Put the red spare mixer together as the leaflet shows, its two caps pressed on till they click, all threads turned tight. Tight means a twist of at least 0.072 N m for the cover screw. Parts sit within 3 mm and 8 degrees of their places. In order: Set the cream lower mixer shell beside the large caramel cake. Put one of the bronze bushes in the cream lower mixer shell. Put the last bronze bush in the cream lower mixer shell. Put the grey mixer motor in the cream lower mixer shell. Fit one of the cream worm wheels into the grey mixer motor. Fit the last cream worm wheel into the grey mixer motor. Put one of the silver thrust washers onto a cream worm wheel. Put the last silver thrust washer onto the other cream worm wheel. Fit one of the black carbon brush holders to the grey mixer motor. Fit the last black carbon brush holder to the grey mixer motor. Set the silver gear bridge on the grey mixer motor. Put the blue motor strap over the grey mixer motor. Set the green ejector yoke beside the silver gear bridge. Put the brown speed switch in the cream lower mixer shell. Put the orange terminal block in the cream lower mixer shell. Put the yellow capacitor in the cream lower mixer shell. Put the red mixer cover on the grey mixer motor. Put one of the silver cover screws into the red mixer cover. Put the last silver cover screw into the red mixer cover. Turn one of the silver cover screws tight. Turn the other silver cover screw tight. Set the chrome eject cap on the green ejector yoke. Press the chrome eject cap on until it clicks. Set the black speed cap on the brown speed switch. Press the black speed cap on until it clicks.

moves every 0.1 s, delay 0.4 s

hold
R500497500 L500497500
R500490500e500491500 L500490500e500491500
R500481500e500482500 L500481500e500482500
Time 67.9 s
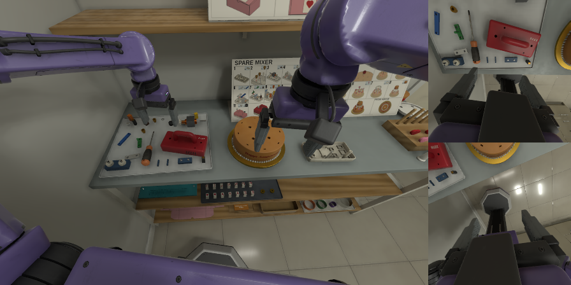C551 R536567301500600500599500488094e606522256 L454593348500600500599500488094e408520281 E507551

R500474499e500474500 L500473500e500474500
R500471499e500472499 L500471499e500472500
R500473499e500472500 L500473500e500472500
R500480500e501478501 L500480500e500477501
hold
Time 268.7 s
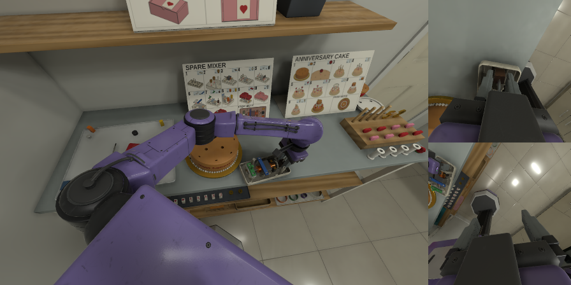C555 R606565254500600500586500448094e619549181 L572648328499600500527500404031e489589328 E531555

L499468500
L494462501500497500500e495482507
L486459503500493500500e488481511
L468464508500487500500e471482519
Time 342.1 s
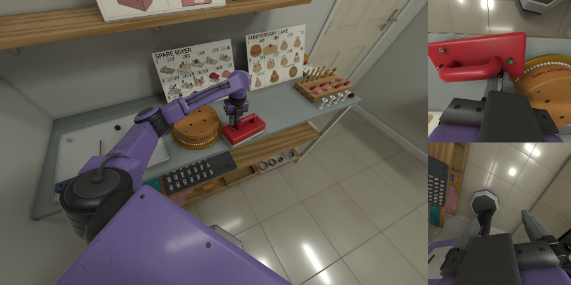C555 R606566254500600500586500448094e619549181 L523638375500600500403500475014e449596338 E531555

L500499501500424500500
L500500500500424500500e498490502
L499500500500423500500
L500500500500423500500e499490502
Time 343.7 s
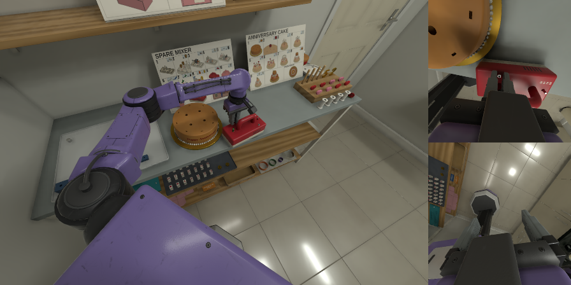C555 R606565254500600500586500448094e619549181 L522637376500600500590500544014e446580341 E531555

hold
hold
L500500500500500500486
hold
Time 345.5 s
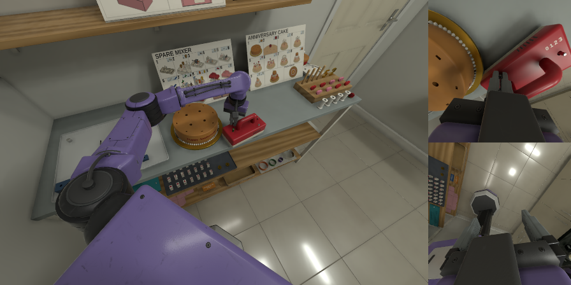C555 R606565254500600500586500449094e619549181 L523639375500600500590500457007e446585340 E531555

L500500500500568500500e501511497
L500500500500568500500
L500500500500568500500e503511497
L500500500500568500500
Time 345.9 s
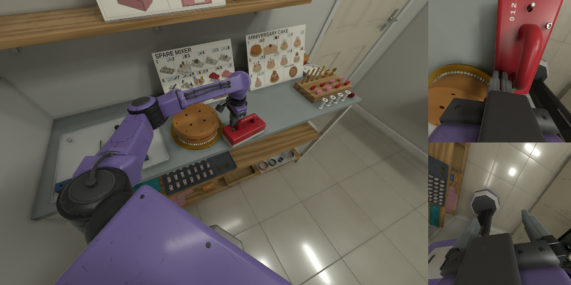C555 R606565254500600500586500448094e619549181 L523639375500600500533500406007e447588340 E531555

L500500500500568500500e503511497
L500500500500568500500
L500500500500556500500e503510497
L500500500500535500500
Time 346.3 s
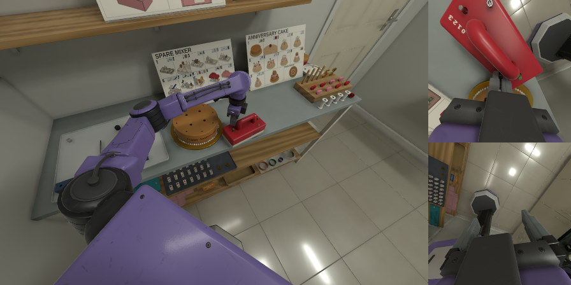C555 R606566254500600500586500448094e619549181 L523639375500600500457500410007e447592339 E531555

L500500500500516500500
hold
hold
hold
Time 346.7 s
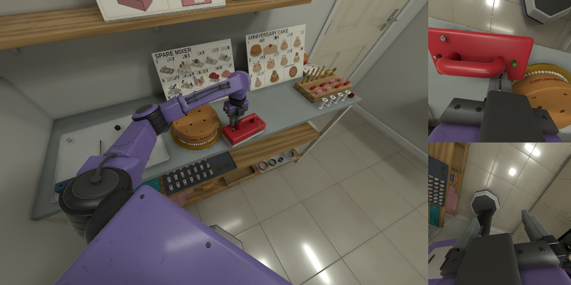C555 R606565254500600500586500448094e619549181 L523639375500600500407500464007e448595338 E531555

L500500500500500500510
L500500500500500500507
hold
L500497500
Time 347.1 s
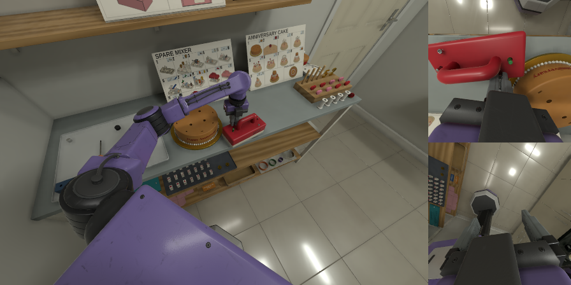C555 R606566254500600500586500448094e619549181 L523639375500600500403500477007e448596338 E531555

L500494500500496500500
L498494502500476500500
L497495503500452500500e497491503
L498497503500434500500e497490503
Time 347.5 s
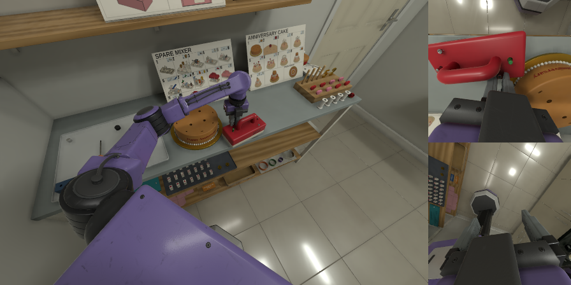C555 R606566254500600500586500448094e619549181 L523639375500600500403500478014e448596338 E531555

L499499502500427500500
L499500501500424500500e497489503
L499500501500424500500
L500500500500423500500e498490502
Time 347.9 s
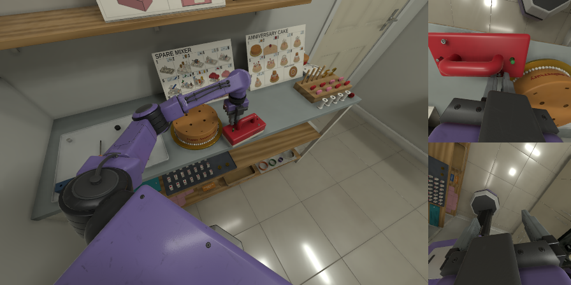C555 R606566254500600500586500448094e619549181 L522637376500600500410500456014e448593339 E531555

L500499500500423500500
L500500500500423500500e499490502
L500499500500424500500
L500500500500424500500e498491501
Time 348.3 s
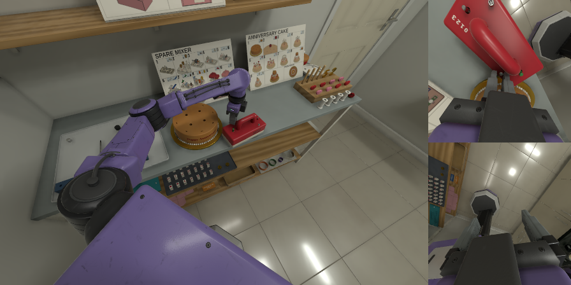C555 R606565254500600500586500448094e619549181 L522637376500600500464500407014e447590340 E531555

L500499500500424499500
L500500500500423499500e497491501
L500500500500423499500
L501500497499423500500e499489501
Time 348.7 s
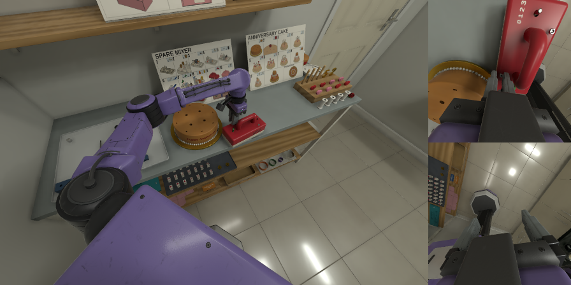C555 R606565254500600500586500449094e619549181 L522637376500600500558500419014e446586340 E531555

L502500496499428500500
L502503496500448500500e502496501
L501506498
L500506499500489500500
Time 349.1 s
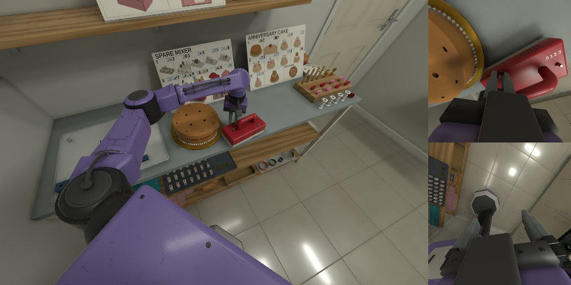C555 R606566254500600500586500449094e619549181 L522637376500600500598500482014e446582341 E531555

L500504500
hold
hold
hold
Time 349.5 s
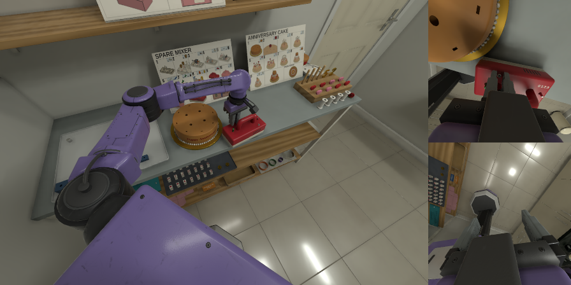C555 R606566254500600500586500448094e619549181 L523638375500600500583500556014e446580341 E531555

L500500500500501500486
hold
hold
hold
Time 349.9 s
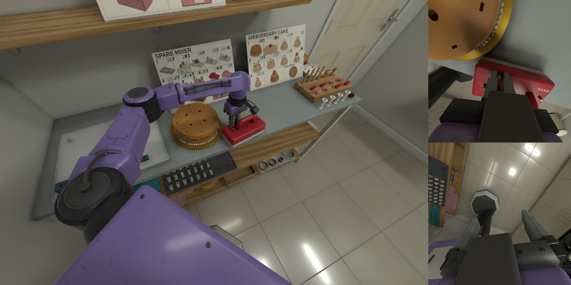C555 R606566254500600500586500448094e619549181 L523639375500600500581500558014e446580341 E531555

L500500500500503500500
L500500500500521500500
L500500500500542500500e499506499
L500500500500559500500
L500500500500565500500e499511498
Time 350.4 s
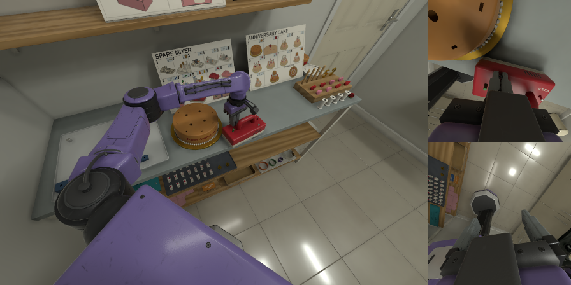C555 R606565254500600500586500448094e619549181 L523639375500600500582500558007e446580341 E531555

L500500500500567500500
L500500500500568500500e501512498
L500500500500568500500
L500500500500568500500e501511498
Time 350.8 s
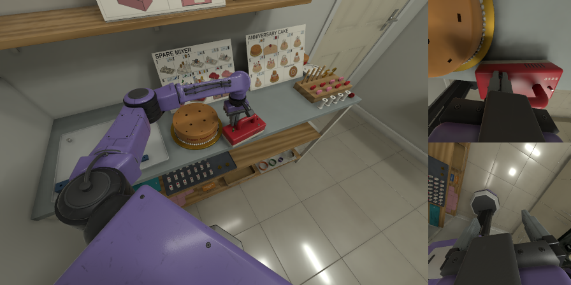C555 R606565254500600500586500448094e619549181 L523639375500600500597500523007e446581341 E531555

L500500500500568500500
L500500500500568500500e502511498
L500500500500568500500
L500500500500568500500e502513497
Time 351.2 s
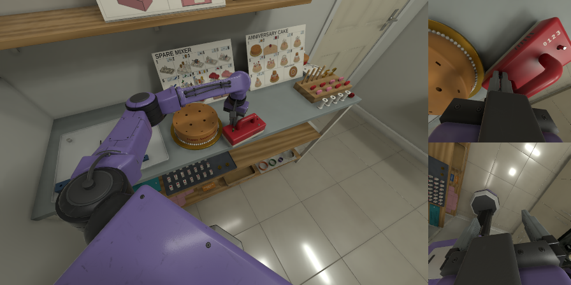C555 R606566254500600500586500448094e619549181 L523639375500600500586500448007e446585340 E531555

L500500500500568500500
L500500500500568500500e502511497
L500500500500568500500
L500500500500568500500e502511497
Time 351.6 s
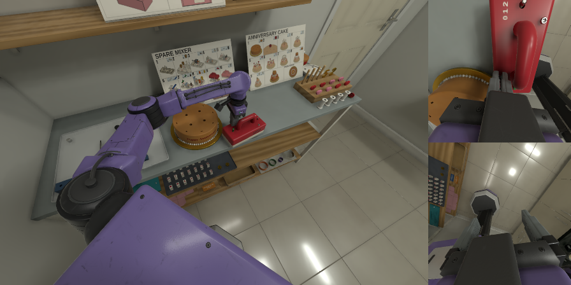C555 R606565254500600500586500448094e619549181 L523639375500600500524500403007e447588340 E531555

L500500500500568500500
L500500500500564500500e502511497
L500500500500546500500
L500500500500525500500
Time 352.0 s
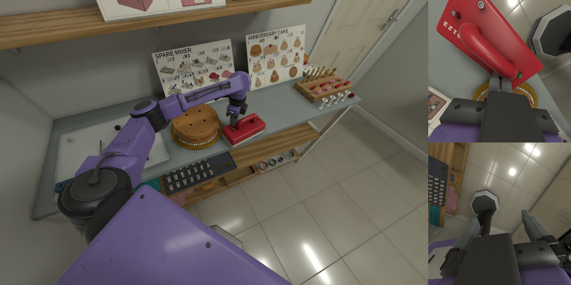C555 R606566254500600500586500448094e619549181 L523639375500600500448500414007e447592339 E531555

L500500500500510500500
hold
hold
hold
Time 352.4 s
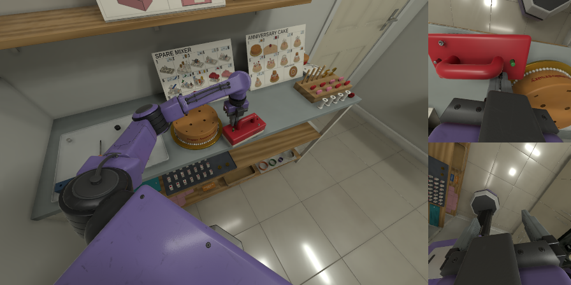C555 R606565254500600500586500448094e619549181 L523639375500600500407500464007e448594338 E531555

L500500500500500500510
L500500500500500500507
hold
hold
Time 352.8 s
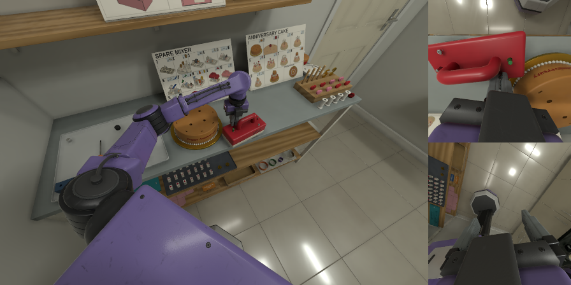C555 R606565254500600500586500448094e619549181 L523639375500600500402500478007e448595338 E531555

L500498500
L500495500
L499494501500486500500
L498494503500463500500e498492502
L497497504500442500500e497491502
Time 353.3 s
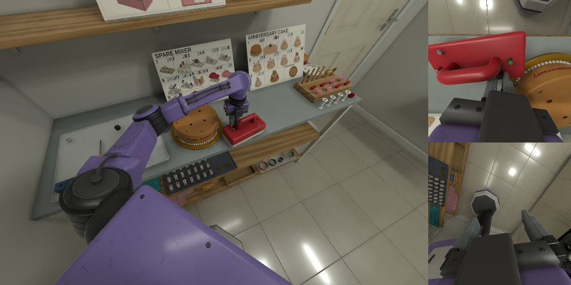C555 R606565254500600500586500448094e619549181 L523639375500600500402500478014e448595338 E531555

L498498503500430500500e497490502
L499499502500425500500
L499500500500424500500e497489503
L500500500500423500500
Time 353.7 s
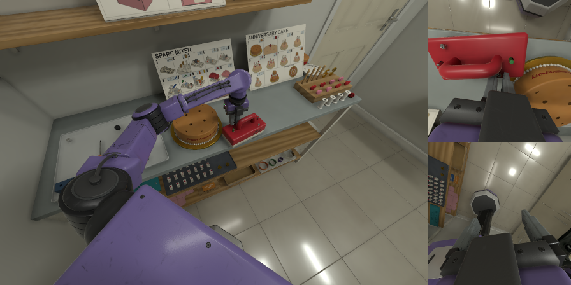C555 R606565254500600500586500448094e619549181 L522637376500600500407500464014e448593339 E531555

L500500500500423500500e498490502
L500499500500423500500
L500500500500423499500e499491502
L500500500500424499500
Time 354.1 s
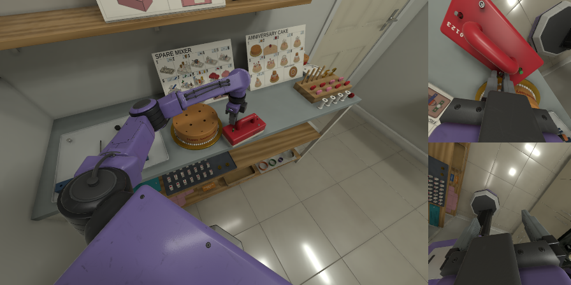C555 R606566254500600500586500449094e619549181 L522637376500600500453500411014e447590340 E531555

L500500500500424500500e498491501
L500500500500424500500
L499500500499423500500e498490501
L500499499500423499500
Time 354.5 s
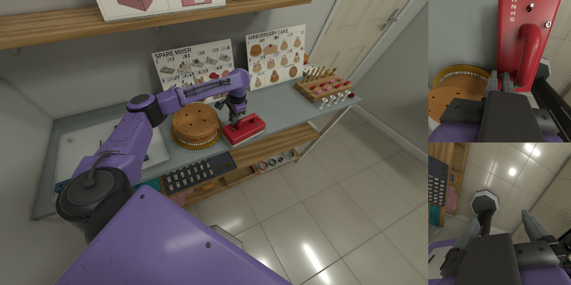C555 R606565254500600500586500448094e619549181 L522637376500600500549500413014e446586340 E531555

L501500497500423500500e500491501
L502501496500437500500
L502505496500460500500
L502506498
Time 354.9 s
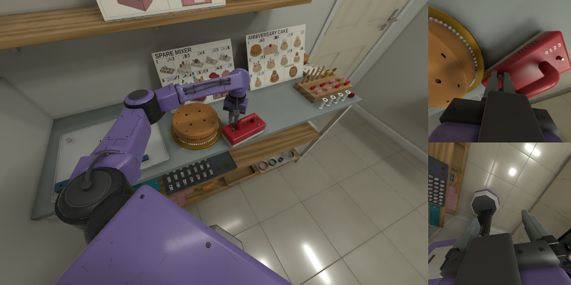C555 R606565254500600500586500448094e619549181 L522637376500600500598500482014e446582341 E531555

hold
L500503500
hold
hold
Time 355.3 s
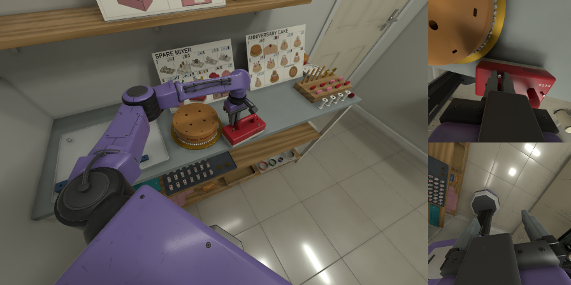C555 R606565254500600500586500448094e619549181 L522638375500600500584500554014e446579341 E531555

hold
L500499500500500500486
hold
hold
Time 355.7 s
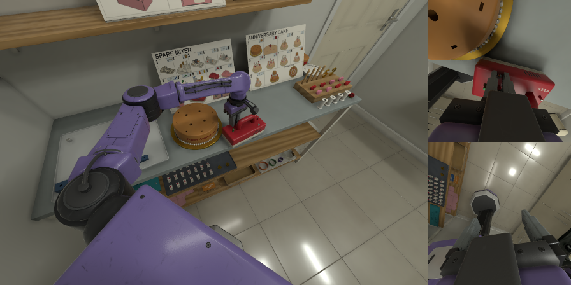C555 R606565254500600500586500448094e619549181 L523639375500600500581500558014e446579341 E531555

hold
L500500500500504500500
L500500500500522500500
L500500500500543500500e500508499
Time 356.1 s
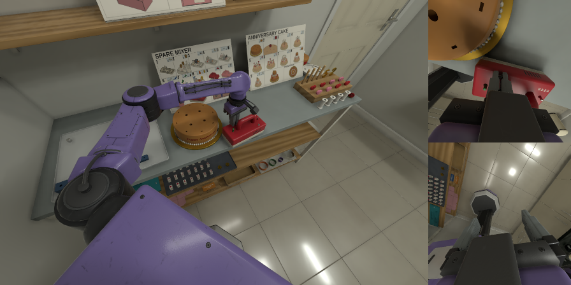C555 R606565254500600500586500448094e619549181 L523639375500600500582500558007e446579341 E531555

L500500500500558500500
L500500500500565500500e501511499
L500500500500567500500
L500500500500568500500e500512498
L500500500500568500500
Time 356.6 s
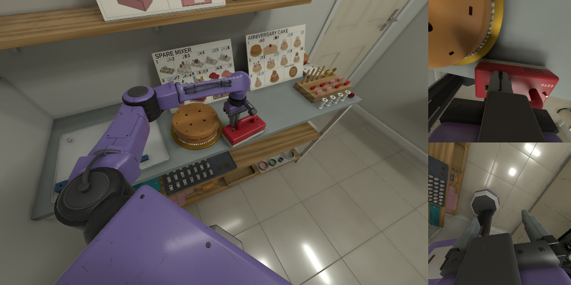C555 R606565254500600500586500448094e619549181 L523639375500600500588500547007e446580341 E531555

L500500500500568500500e501512498
L500500500500568500500
L500500500500568500500e501511498
L500500500500568500500
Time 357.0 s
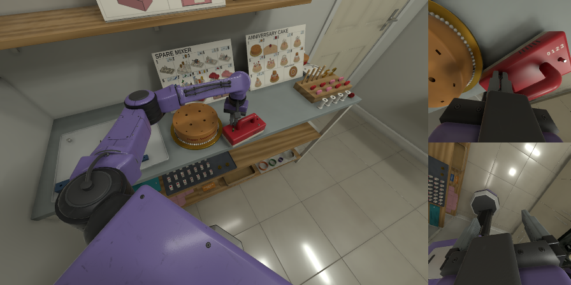C555 R606565254500600500586500448094e619549181 L523639375500600500594500466007e446583341 E531555

L500500500500568500500e503511498
L500500500500568500500
L500500500500568500500e502512497
L500500500500568500500
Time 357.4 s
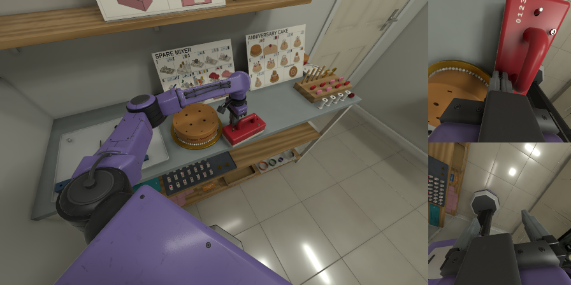C555 R606565254500600500586500448094e619549181 L523639375500600500542500409007e446587340 E531555

L500500500500568500500e502511497
L500500500500568500500
L500500500500564500500e502510497
L500500500500546500500
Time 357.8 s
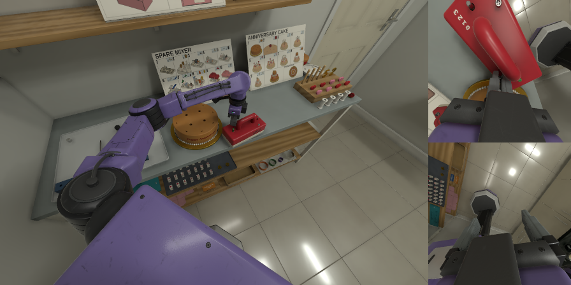C555 R606565254500600500586500448094e619549181 L523639375500600500466500406007e447590340 E531555

L500500500500525500500
hold
hold
hold
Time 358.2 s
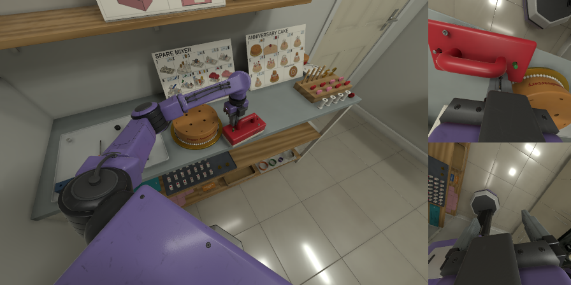C555 R606565254500600500586500448094e619549181 L523639375500600500410500457007e448593339 E531555

hold
L500500500500500500510
L500500500500500500507
hold
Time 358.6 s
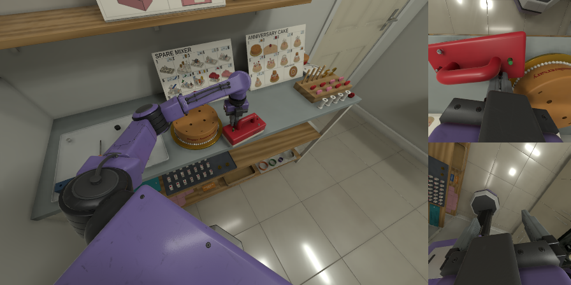C555 R606565254500600500586500448094e619549181 L523639375500600500403500477007e448594338 E531555

hold
L500498500
L500495500
L499494501500487500500
L498495503500464500500e498492502
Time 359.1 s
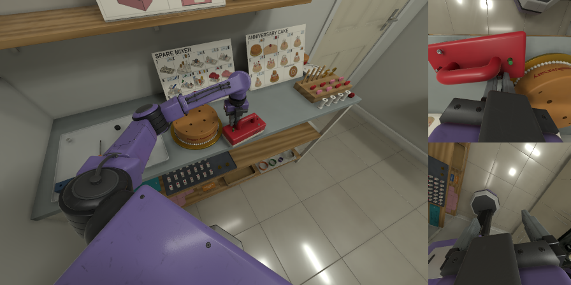C555 R606565254500600500586500448094e619549181 L523639375500600500403500478014e448594338 E531555

L497496504500442500500e497492502
L498498503500429500500e497491502
L499499501500425500500
L500499501500424500500e497489502
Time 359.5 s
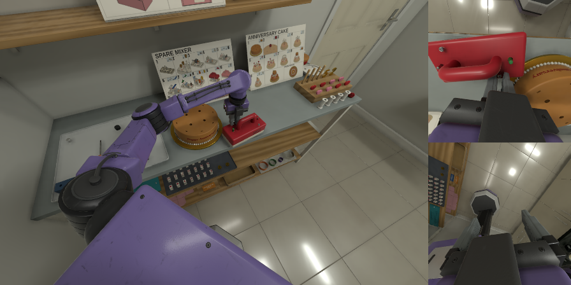C555 R606565254500600500586500448094e619549181 L523638375500600500404500470014e448593339 E531555

L500500500500424500500
L500500500500423500500e498490502
L499500500500423500500
L499500500500423500500e499490502
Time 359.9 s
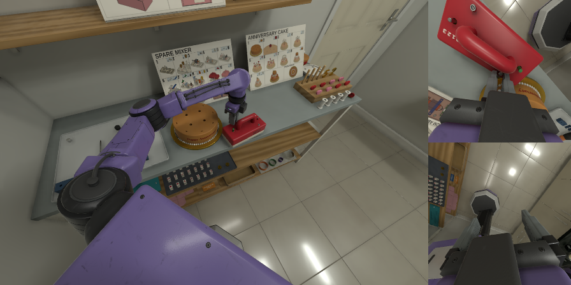C555 R606565254500600500586500448094e619549181 L522637376500600500454500411014e447590339 E531555

L500499500500424500500
L500500500499424500500e499491501
L500499500500424500500
L500500500500423500500e499491501
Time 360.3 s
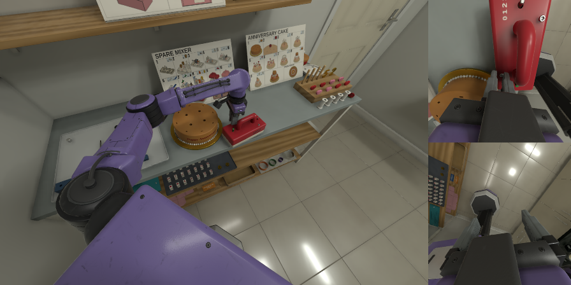C555 R606565254500600500586500448094e619549181 L522637376500600500539500408014e446586340 E531555

L500499499500423500500
L502500497500423499500e499490501
L502502496500437499500
L502505497500460500500
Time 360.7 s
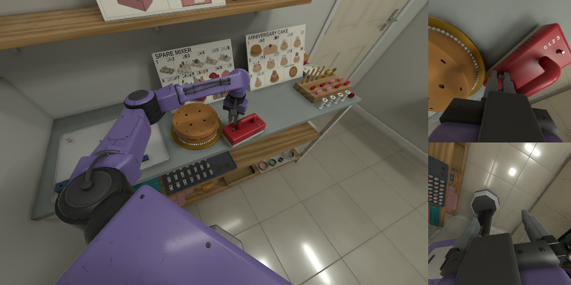C555 R606566254500600500586500449094e619549181 L522637376500600500592500461014e446583341 E531555

L501507498
hold
hold
hold
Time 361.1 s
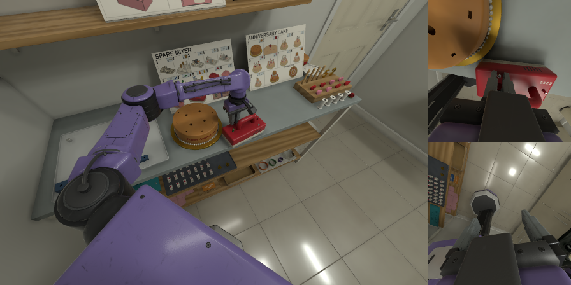C555 R606566254500600500586500448094e619549181 L522638376500600500587500550014e446579341 E531555

hold
L500500500500500499486
hold
hold
hold
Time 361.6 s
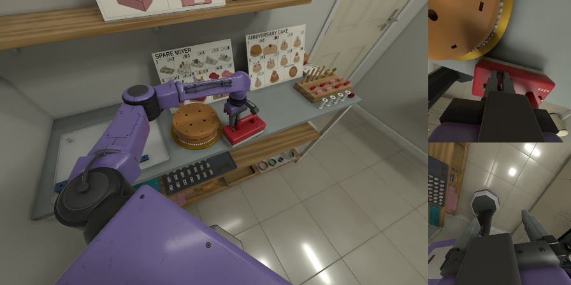C555 R606566254500600500586500449094e619549181 L523639375500600500582500558014e446579341 E531555

L500500500500504500500
L500500500500522500500e501504500
L500500500500543500500e500509499
L500500500500558500500
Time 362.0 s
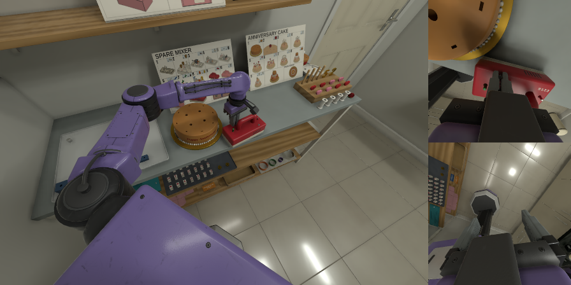C555 R606566254500600500586500448094e619549181 L523639375500600500582500558008e446579341 E531555

L500500500500565500500e501510499
L500500500500567500500
L500500500500568500500e500512498
L500500500500568500500
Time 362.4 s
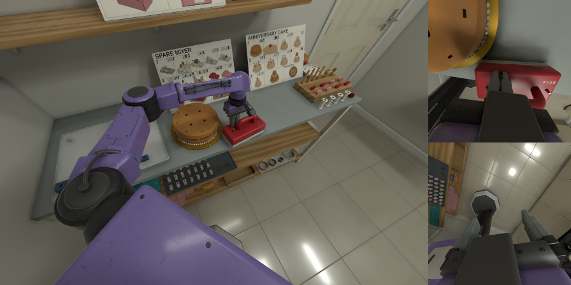C555 R606566254500600500586500448094e619549181 L523639375500600500595500532008e446580341 E531555

L500500500500568500500e501512498
L500500500500568500500
L500500500500568500500e501511498
L500500500500568500500
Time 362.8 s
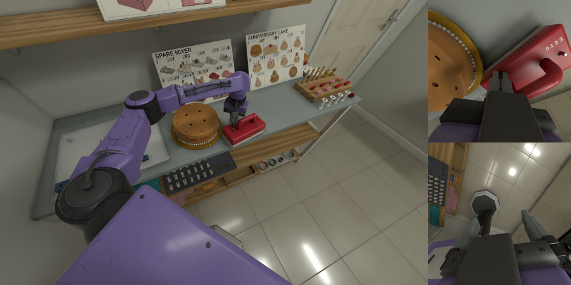C555 R606566254500600500586500448094e619549181 L523639375500600500590500457008e446583341 E531555

L500500500500568500500e501513497
L500500500500568500500
L500500500500568500500
L500500500500568499500e502510498
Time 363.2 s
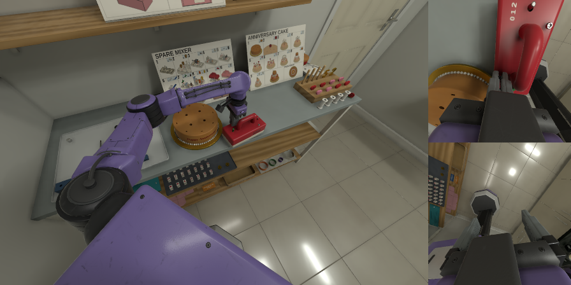C555 R606565254500600500586500448094e619549181 L523639375500600500533500406008e446586340 E531555

L500500500500568499500
L500500500500568500500e502511497
L500500500500564500500
L500500500500546500500
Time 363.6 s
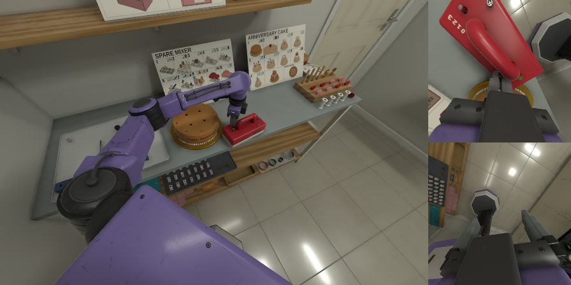C555 R606565254500600500586500448094e619549181 L523639375500600500457500410008e447589340 E531555

L500500500500525500500
hold
hold
hold
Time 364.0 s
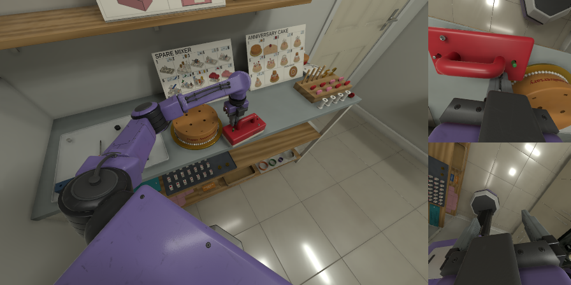C555 R606565254500600500586500448094e619549181 L523639375500600500407500464008e448593339 E531555

hold
L500500500500500500510
L500500500500500500506
hold
hold
